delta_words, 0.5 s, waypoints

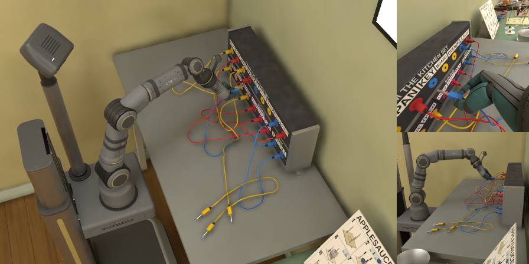R 100 1398 1356, 49 65 58, 43 40 -81, 3, tips 13 28 104, 14 49 105, 6 37 53. Base. Camera 1580, -2 77 64, 100 2 0

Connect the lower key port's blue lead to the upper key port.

R right 30 down 16 away 4 tipaway 1 cw 8 tipleft 1 close 3t501507498i500494498m500501500
